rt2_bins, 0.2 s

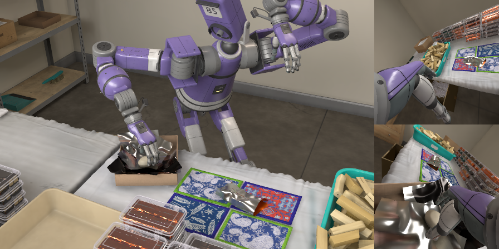R 344 -419 41, 0 0 -100, 95 31 0, 74, tips 15 3 125, 21 90 126, 4 95 125, -12 90 122. L 394 77 351, 0 0 -100, -100 0 0, 96, tips 15 12 123, 21 -106 124, 4 -106 125, -13 -107 122. Camera 1684 -754 1018, -80 29 -52, 35 94 -1

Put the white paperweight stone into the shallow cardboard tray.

0 127 130 158 128 128 128 75 128 126 128 128 129 127 128 127 129 128 132 128 128 128 128 128 128 128 0 128 128 128 128 128 128 128 128 128 128 128 128
